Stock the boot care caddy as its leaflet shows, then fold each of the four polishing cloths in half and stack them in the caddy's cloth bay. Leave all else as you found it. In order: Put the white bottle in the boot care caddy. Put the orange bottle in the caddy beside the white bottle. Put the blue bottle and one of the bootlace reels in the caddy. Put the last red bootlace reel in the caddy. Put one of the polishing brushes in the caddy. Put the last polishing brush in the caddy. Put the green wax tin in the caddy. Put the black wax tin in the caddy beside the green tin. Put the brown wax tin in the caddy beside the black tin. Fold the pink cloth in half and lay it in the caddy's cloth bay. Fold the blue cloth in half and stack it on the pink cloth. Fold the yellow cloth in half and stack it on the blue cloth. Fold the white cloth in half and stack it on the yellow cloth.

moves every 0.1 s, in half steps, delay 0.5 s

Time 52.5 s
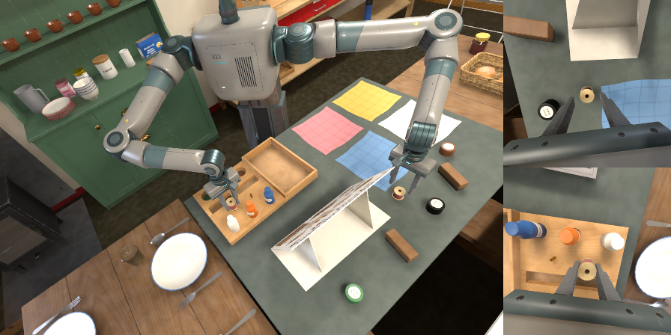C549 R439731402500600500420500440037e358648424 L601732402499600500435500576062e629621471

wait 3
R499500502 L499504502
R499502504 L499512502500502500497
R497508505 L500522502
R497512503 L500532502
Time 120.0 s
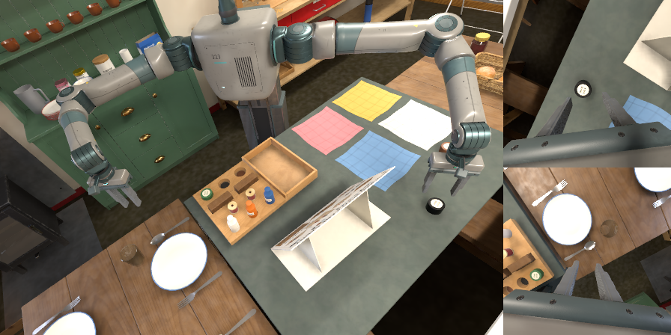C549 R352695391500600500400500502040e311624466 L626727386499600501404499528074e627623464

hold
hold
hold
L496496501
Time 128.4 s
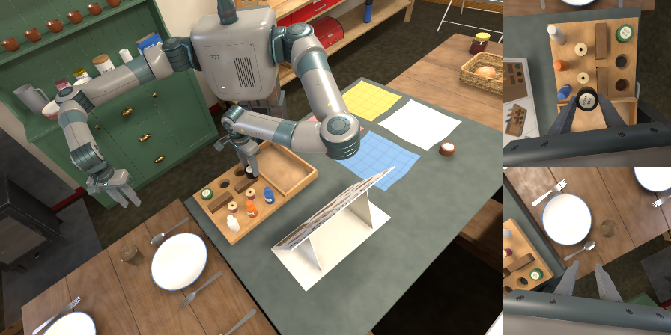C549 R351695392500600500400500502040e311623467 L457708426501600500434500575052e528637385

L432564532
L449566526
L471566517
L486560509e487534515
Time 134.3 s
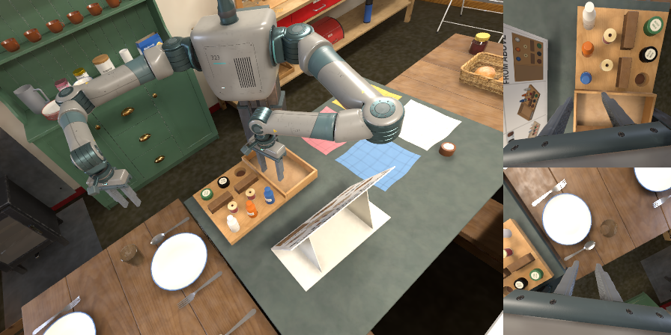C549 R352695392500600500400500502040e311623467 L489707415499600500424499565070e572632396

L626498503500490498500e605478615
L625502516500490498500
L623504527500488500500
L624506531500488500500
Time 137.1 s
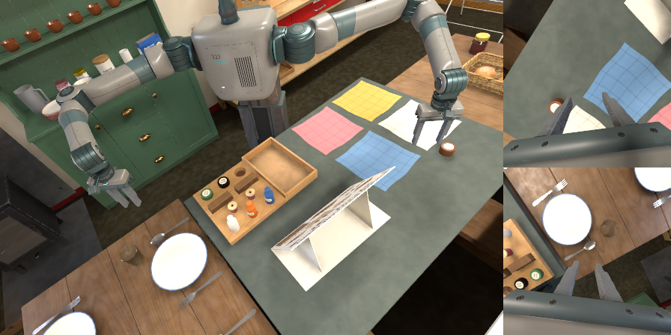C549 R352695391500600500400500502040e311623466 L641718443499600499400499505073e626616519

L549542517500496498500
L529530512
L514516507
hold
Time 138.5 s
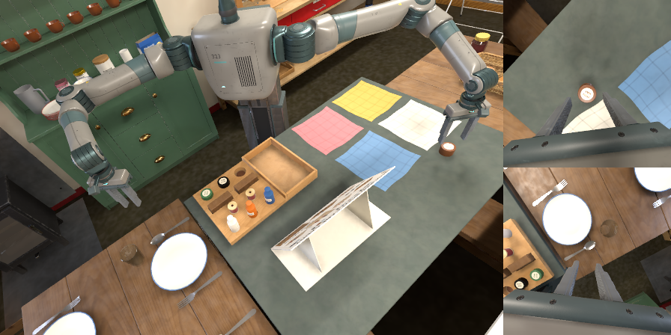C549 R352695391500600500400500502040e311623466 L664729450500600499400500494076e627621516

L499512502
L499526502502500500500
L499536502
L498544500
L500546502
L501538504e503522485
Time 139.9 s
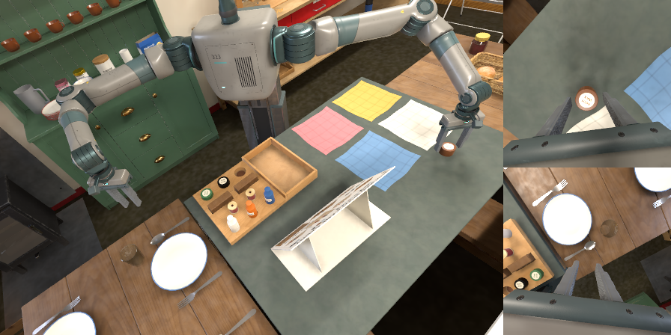C549 R352695391500600500400500502040e311623466 L664741450500600500400500494076e628626511

hold
hold
hold
L499498502498500500496
hold
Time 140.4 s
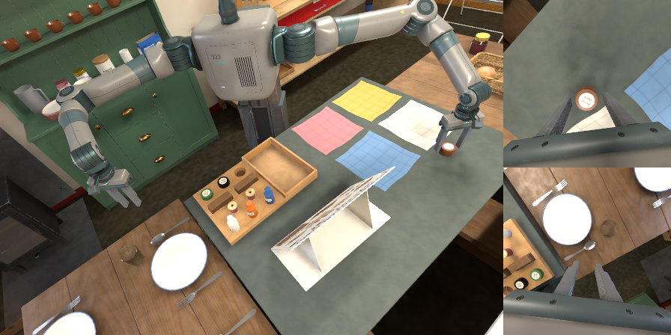C549 R352695391500600500400500502040e311623466 L664741450500600501400500493076e628626510

L498498500500500500496
L498496500
L500496500500500500496
hold
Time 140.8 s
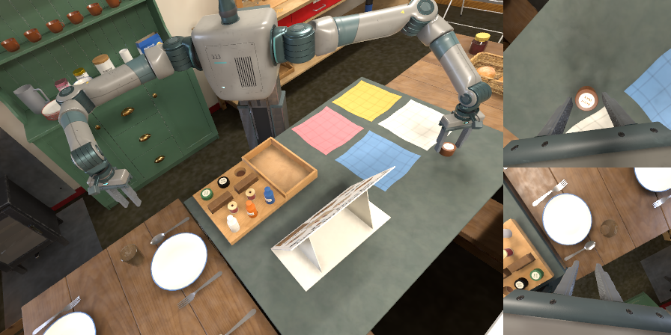C549 R352695391500600500400500502040e311623466 L664741450500600501400500493068e628626510

L500498502500500500496
L499498502
L499498502500500500496
hold
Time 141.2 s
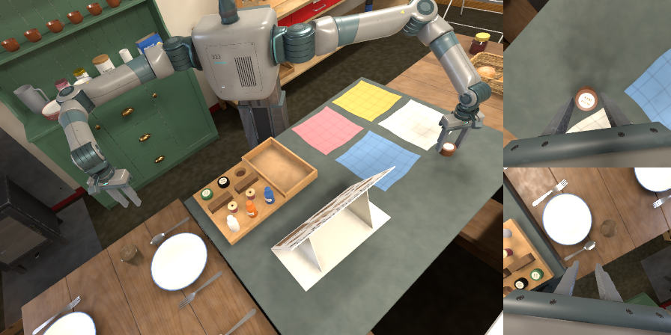C549 R352695391500600500400500502040e311623466 L664741450500600501400500493060e628626510

L499498502500500498496
hold
L499498502500500500496
hold
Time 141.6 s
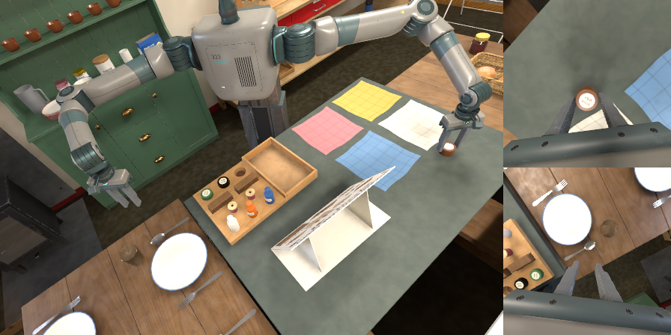C549 R352695391500600500400500502040e311623466 L664741450500600501400500493053e628626510

L499498502
hold
hold
L492486502
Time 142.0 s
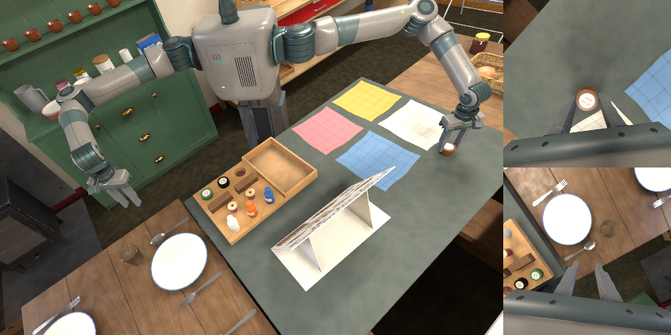C549 R352695391500600500400500502040e311623466 L664741450500600501400500493053e628626510

L484470500
L470446495500502498500
L455426490
L432422483498506500500
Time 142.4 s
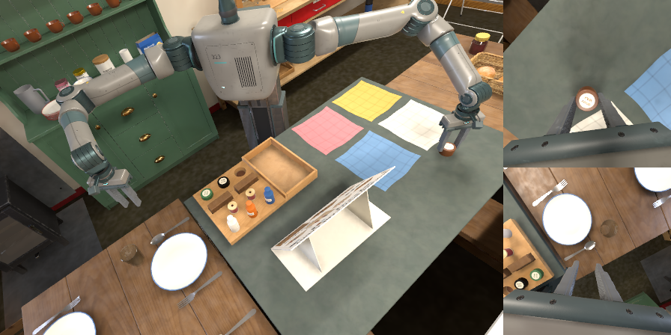C549 R352695391500600500400500502040e311623466 L664741450500600501400500493053e628626510

L415430479499510502500e494472526
L398448475500516502500e495480515
L386464471500520502500e498486509
L380474469500524500500e501488496
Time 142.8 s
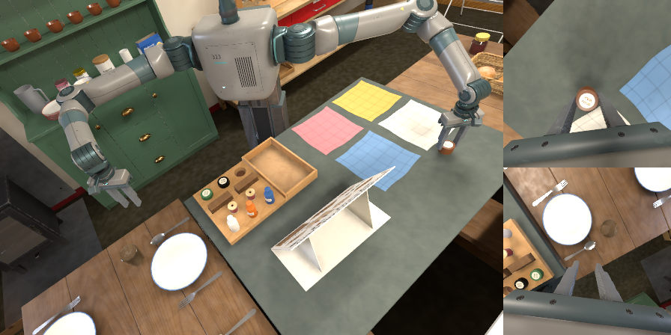C549 R352695391500600500400500502040e311623466 L660734449501600501400501494053e628622514

L375476468499524502500e503494485
L375476468499524502500e505496476
L375476468500524502500e507498470
L375476468500524502500e509500461
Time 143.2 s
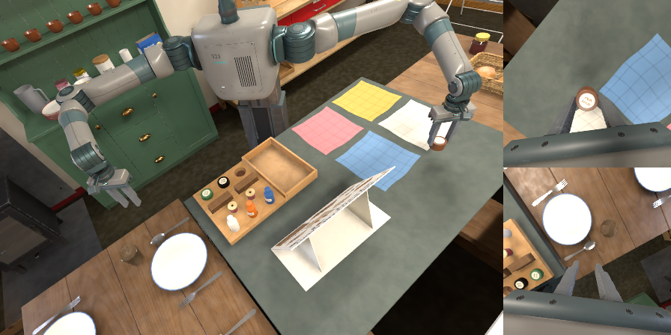C549 R352695392500600500400500502040e311624466 L642724444501600501400501503053e627617518

L377478467500524500500e511504450
Re500504500 L378478469498522500500e510504444
L376476469498522500500e510506436
L376476469500524502500e511510425
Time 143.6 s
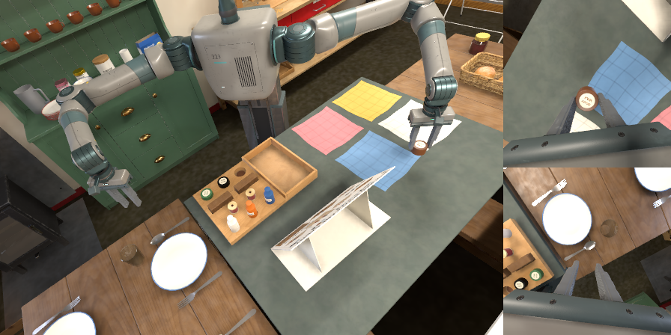C549 R352695391500600500400500502040e311623466 L620720438501600500402501518053e627616515

L375474468500524502500e509516416
L377478467500522502500e508516404
L376480469500522502500e503518390
L376482469500520502500e497520380
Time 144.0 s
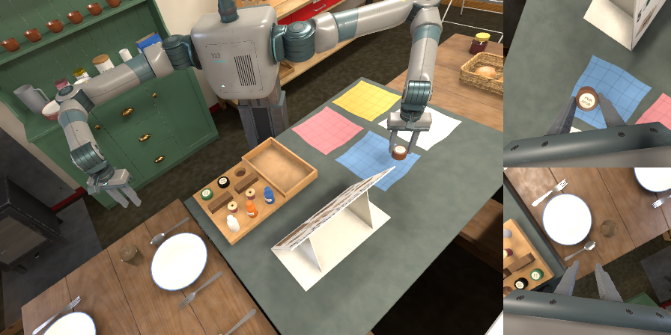C549 R352695391500600500400500502040e311624466 L602717433501600500404501529053e629616507

L374484470500518500500
L374486472500516500500
L374486472500516500500
L375488474500516502500
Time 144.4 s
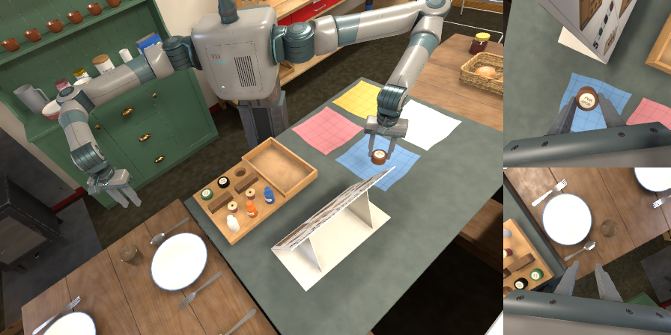C549 R352695391500600500400500502040e311624466 L581713427501600500409501542053e630619491

L374488472499516502500
L374488472499516502500
L376486471500516500500e426510343
L375488474500516500500
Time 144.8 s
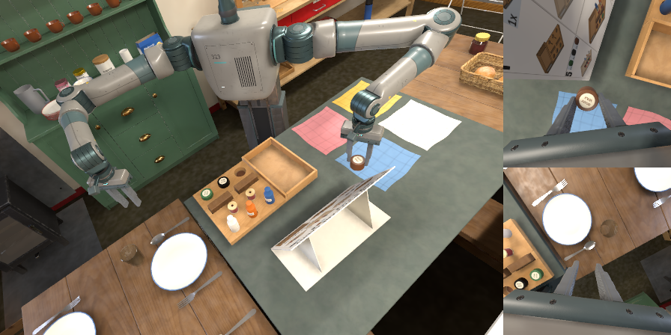C549 R352695391500600500400500502040e311624466 L557711421501600500415501552053e628622467

L375488476500516500500
L376492488500514502500
L377494500500512502500
L379498518500510502500
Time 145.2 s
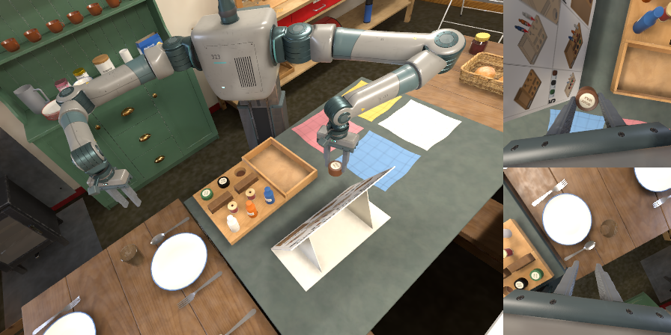C549 R352695391500600500400500502040e311624466 L535709416500600500420501560053e618625440

L378500533500510500500e372520390
L378504541500510500500e363522398
L379504545498510500500e351522407
L379506545500508502500e348526422
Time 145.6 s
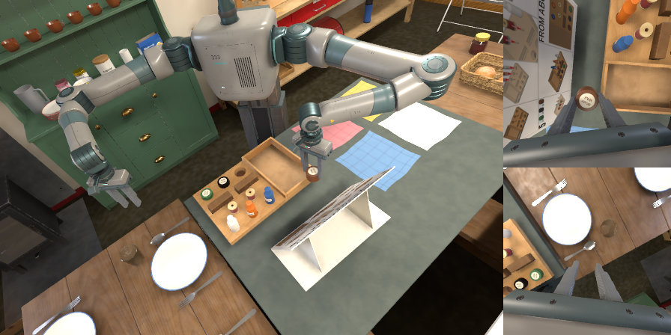C549 R352695391500600500400500502040e311624466 L517708413500600500424500566053e600627416

L379506547500508502500e345526434
L382508550500508502500
L386510557500508502500
L392514564500508502500
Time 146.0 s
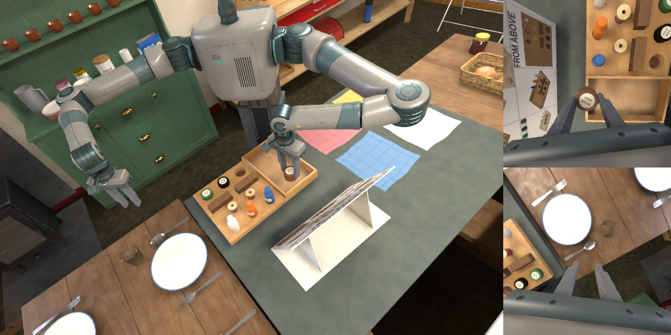C549 R352695391500600500400500502040e311624467 L496709419501600500428501570053e576631398

L398520571500508500500
L403522576500510500500
L406526580500510500500
L410530579500508502500
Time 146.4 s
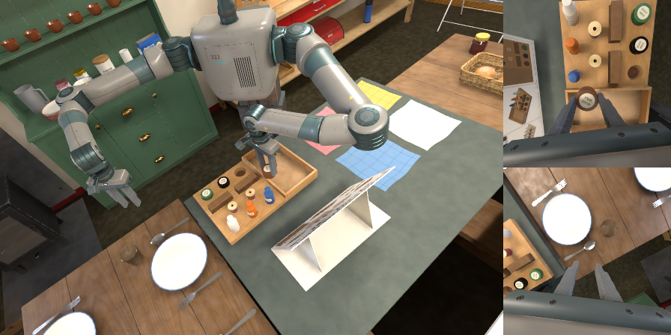C549 R352695391500600500400500502040e311624467 L475710427500600500432501573053e549636388

L417536575500506502500
L435548564500506502500e405548526
L452558550e432548526
L473562533
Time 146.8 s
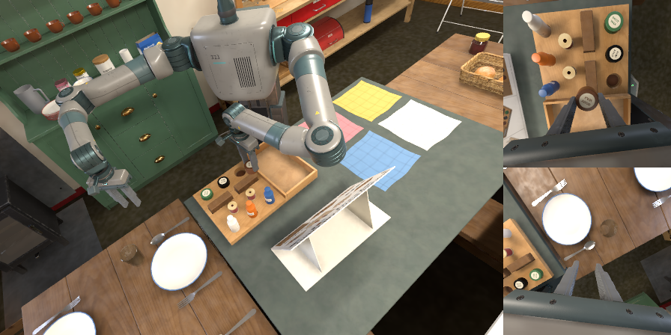C549 R351695392500600500400500502040e311624467 L457714439501600500436501577053e522643386

L486560520
L498546509
L501532504
L502516501
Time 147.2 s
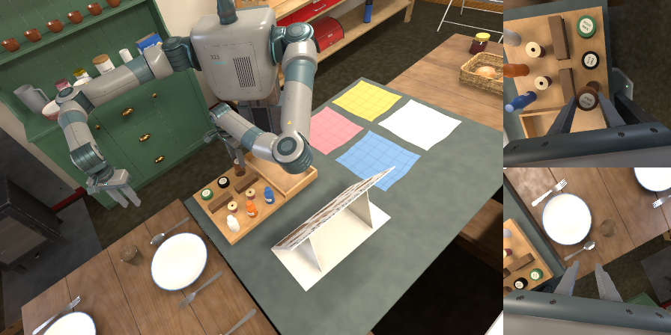C549 R351695392500600500400500502040e311624466 L444722451501600500439501579053e503652390

hold
hold
hold
hold
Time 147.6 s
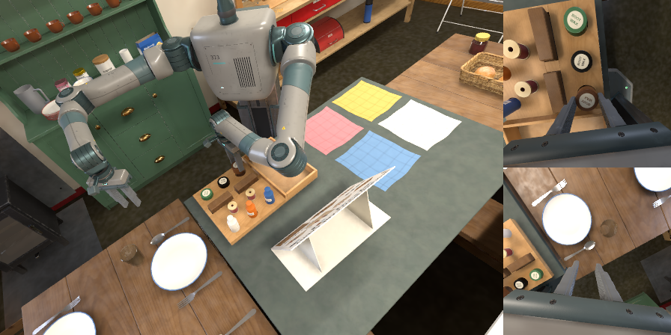C549 R352695391500600500400500502040e311624466 L443732453500600500439500579053e501658393

hold
L504498501
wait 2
L505500503
L505502503
L505508503
L504514501
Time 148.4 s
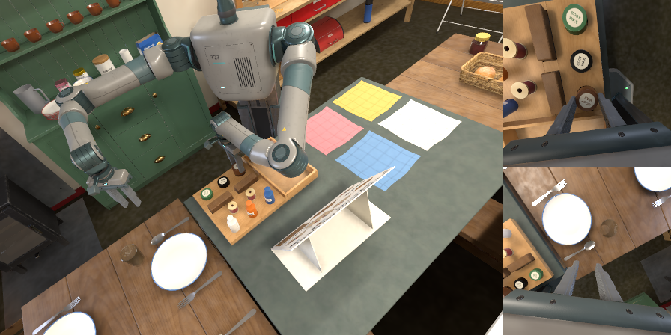C549 R351695392500600500400500502040e311624466 L443732453500600500439500579053e502659393

L502522501
L502528501
L502526501
L502520501
hold
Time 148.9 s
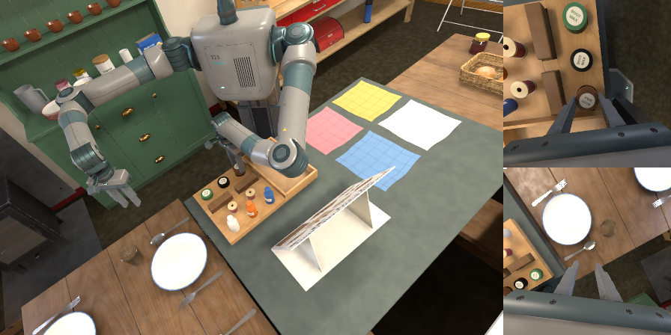C549 R351695392500600500400500502040e311624466 L443733453500600500439500579053e502660393

hold
hold
hold
L502500501500500500517
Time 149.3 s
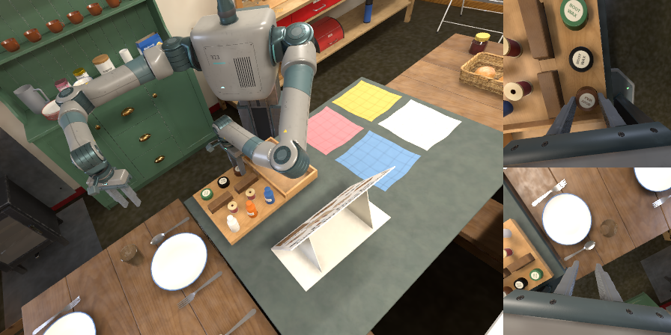C549 R351695392500600500400500502040e311624466 L443738453500600500439500579053e503663394

hold
hold
hold
hold
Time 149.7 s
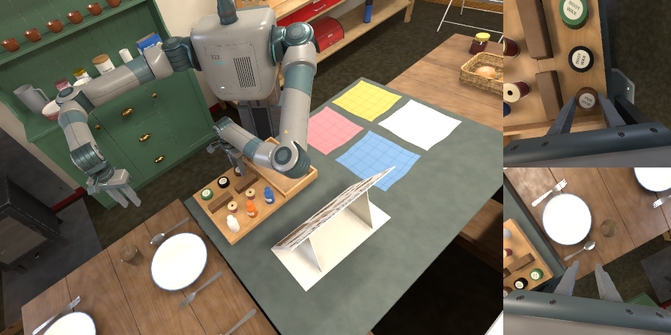C549 R351695392500600500400500502040e311624466 L443739453500600500439500579055e503663394

hold
L502488501
L502474501
L502450501
L502428500
R511496504500504500500 L506414492500502500500e495438479
R522496505500508500500 L514410482500506500500
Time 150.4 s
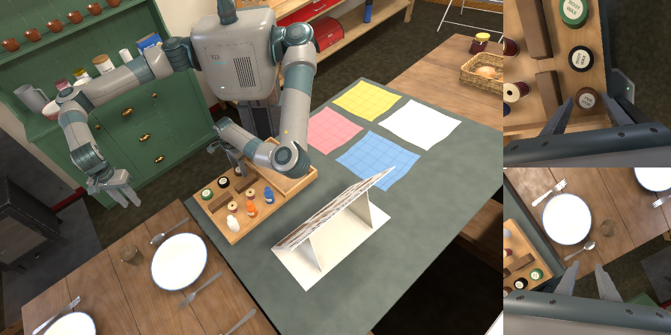C549 R351695392500600500400500502040e311624466 L443739453500600500439500579070e503663394

R545494510500518500500 L530420462500512500500
R567492513500528500500 L544430442500516500500
R588490516500536500500 L558440425500522500500
R597488518500542500503 L564446415500524500500
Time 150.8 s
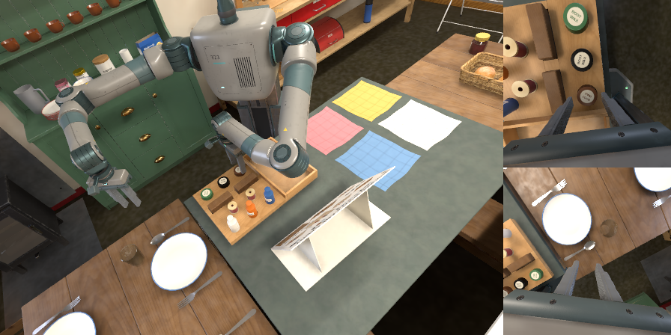C549 R352695392500600500400500503040e311624466 L443728453500600500439500579070e502657392

R601490519500544500500 L567450410500526500500
R603490519500544500500 L569452410500526498500
R603490519502544500500e535498447 L573450417500528498500
R601490519501544498500e539498446 L581448424500528498500
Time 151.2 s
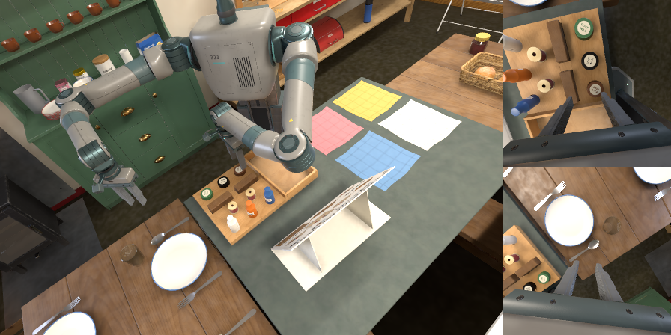C549 R363694394500600499402500520042e312624463 L451714442500600500448500585070e512644386

R601488519501544498500e541498445 L590448436500530500500
R603488519500544498500e546498442 L595448443500532500500
R603488521500544500500 L599448450500532500500
R603490521500546500503 L602448452500534500496
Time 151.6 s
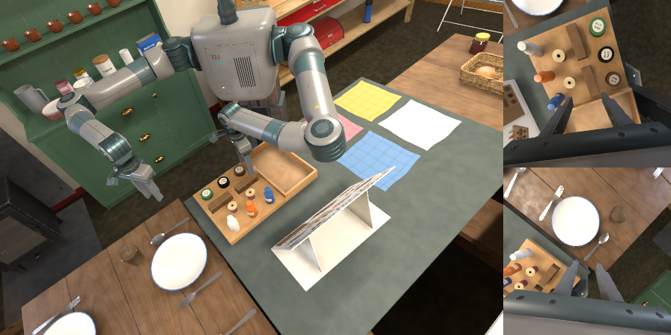C549 R378693396499600499409500542043e317624455 L461707428500600500460500592070e533632384

R601490519500546500500 L604450453500532500500
R601490519500544498500 L605454457498532499496e625462561
R601490519500544498500 L602458464498530499500
R602490521501544498500 L596464469500530498496
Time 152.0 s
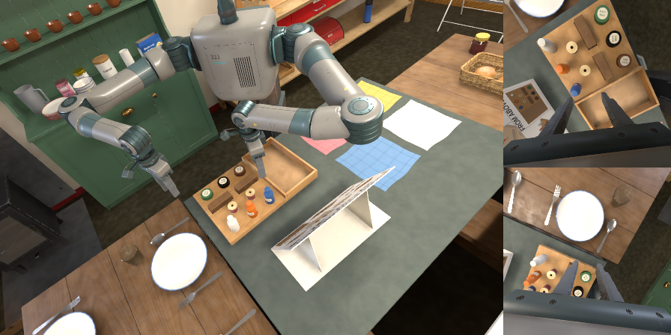C549 R395692399500600500423500564043e325623446 L477698417500600500478500598070e556623388

R602492521501544498500 L575474478500524498500
R599490520500544500500 L552482484500516498496
R599490520500544500500 L527490494
R597490520500544500503 L510494498500502500496
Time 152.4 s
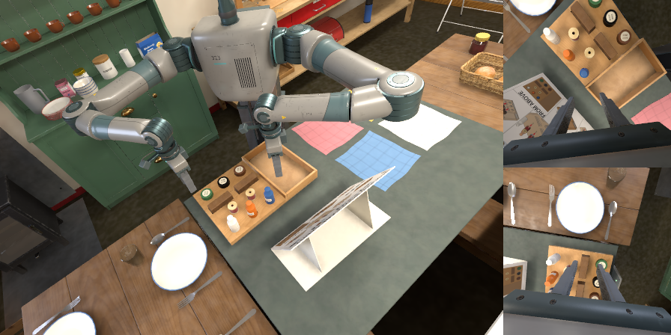C549 R415690402500600500446500584046e335623436 L497689409500600500499500600058e578616399

R599490520500546498500
R597490520500544498500
R595490519500542498500
R586490517500538498500
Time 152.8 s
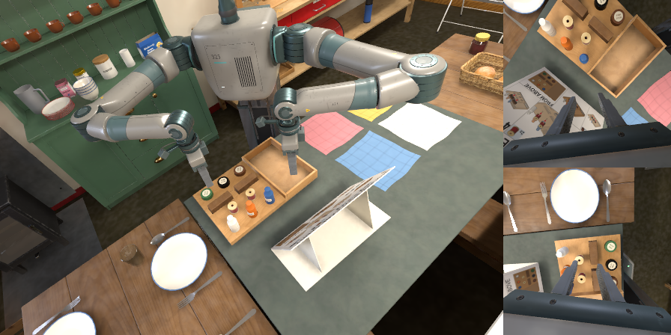C549 R430689405499600500467500594046e348623426 L505687406500600500508500600054e590614407

R567492515500530498500
R546494512500522498500
R523496509
R509498504
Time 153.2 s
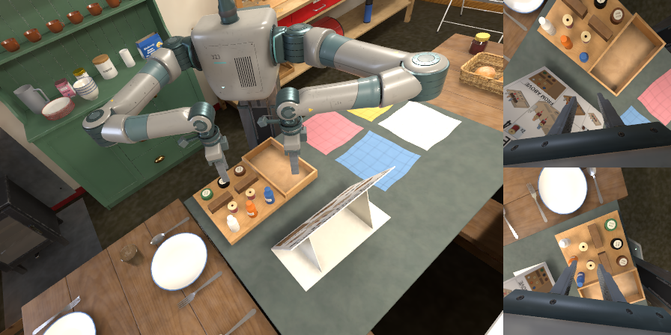C549 R447687408500600500493499600049e363622417 L506687406500600500508500600050e590614407

hold
hold
hold
hold
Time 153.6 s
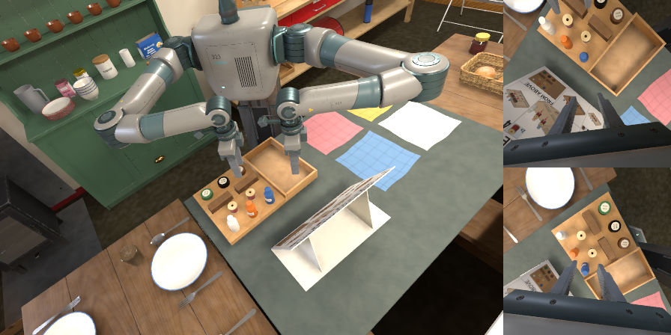C549 R457686410500600500508500600049e372622414 L506687406500600500508500600050e590614407

hold
R495498503 L495498505
hold
hold
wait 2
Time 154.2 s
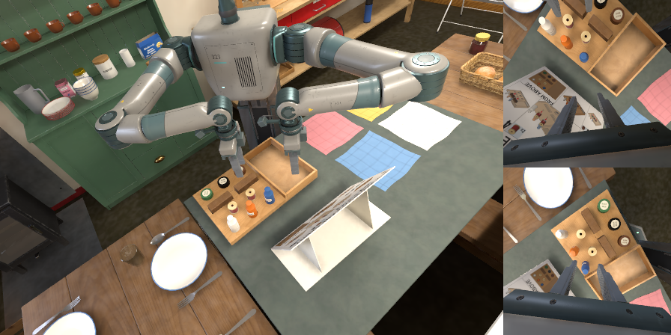C549 R457686410500600500508500600049e373622414 L506687406500600500508500600050e590614407

B498500502
B493501510
B484503523
B474504536
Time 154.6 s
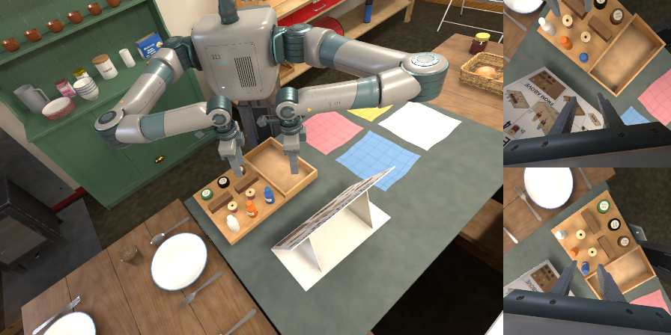C549 R457686410500600500508500600049e372622414 L505687406500600500508500600050e590614407

R504496509 B465505548
R502496510 B457505559
B451505568
B446505575
B444506579
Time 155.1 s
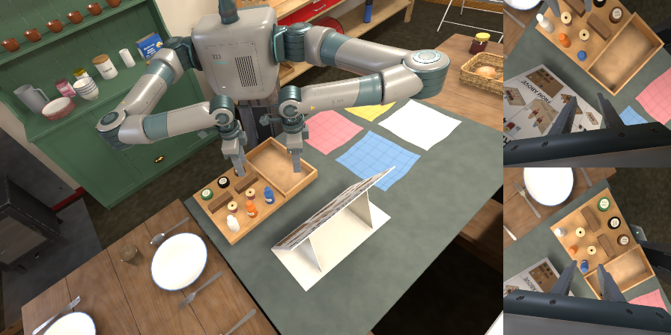C549 R465687414501600501502499600049e381622414 L513687413500600501502499600050e598614420

B442506582
B443506581
B444505579
B448505574
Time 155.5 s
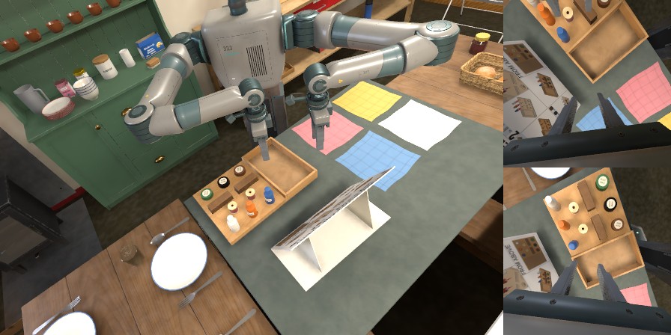C549 R487686432500600501486500599049e407622418 L535687438500600500487500599050e620614464

B452505567
B459505557
B467504546
B477503534
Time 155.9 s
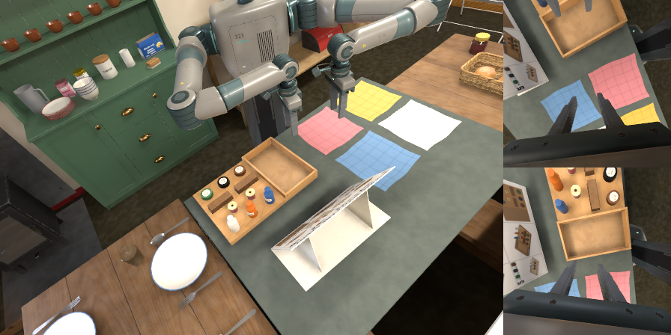C549 R516686465500600500462500592049e438622430 L561687484499600500462500592050e636614522

B486502521
hold
hold
hold
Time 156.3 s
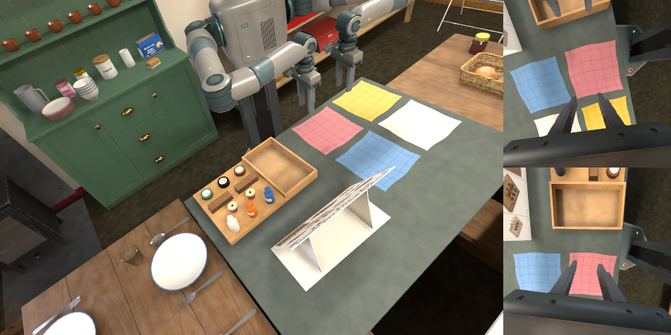C549 R529686491500600500447500585049e459622443 L571687516500600500447500585050e638614567

hold
hold
hold
hold
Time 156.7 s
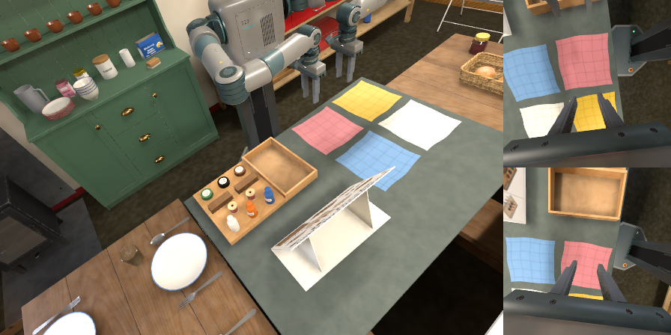C549 R532687496500600500444500583049e463622446 L572687523500600500444500583050e637614576

hold
hold
R496502501 L498502500
R497512503e500516500 L497512503e500514500
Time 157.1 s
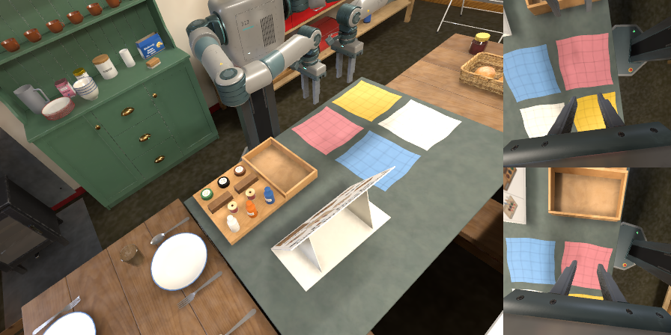C549 R532686496500600501443500583049e463622446 L572687523500600500444500583050e638614577

R497526503e500530500 L497524503e500528500
R499540502e500546500 L497540503e500546500
R498552500e500556500 L498552500e500556498
R498560500e500560500 L498562500e500562498
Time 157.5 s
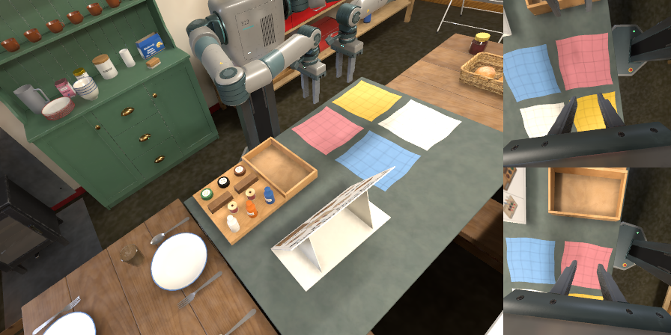C549 R532687496500600501444500583049e463622446 L572687523500600500444500583050e637614577

R496562501e500562500 L498562500e500560498
R498560500e500560500 L496560501e500560498
R496558501e500562500 L496558501e500560498
R498556500e500560500 L496556501e500560500
